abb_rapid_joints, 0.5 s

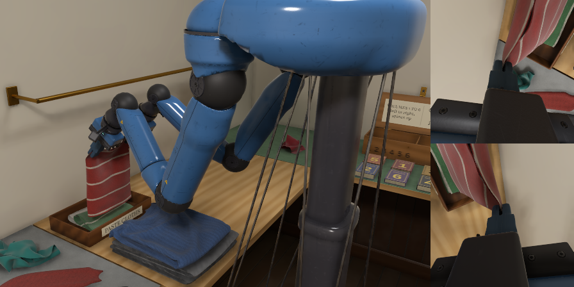R joints -17 22 109 -9 -93 -80, 636 -82 303, 63 4 -78, 78 4 63, 3. L joints -19 22 110 -14 -95 -74, 627 81 303, 63 4 -78, -78 -4 -63, 3. Torso joints 751. Base. Camera -349 909 769, 50 -80 -33, -84 -54 2
T_ROB_R: MoveAbsJ [-17.0,22.2,109.3,-8.7,-93.2,-79.7], vmax, fine, tool0;
T_ROB_R: g_MoveTo 2.6;
T_ROB_L: MoveAbsJ [-19.3,21.9,110.0,-13.9,-95.1,-73.6], vmax, fine, tool0;
T_ROB_L: g_MoveTo 2.6;
Set_torso [751.2];
Set_base [0.0,0.0,0.0];

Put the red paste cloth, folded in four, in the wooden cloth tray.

T_ROB_R: MoveAbsJ [-16.0,21.8,101.7,-7.3,-87.7,-79.8], vmax, fine, tool0;
T_ROB_R: g_MoveTo 0.0;
T_ROB_L: MoveAbsJ [-18.6,21.0,102.8,-13.1,-89.5,-71.6], vmax, fine, tool0;
T_ROB_L: g_MoveTo 0.1;
Set_base [0.1,0.2,0.0];
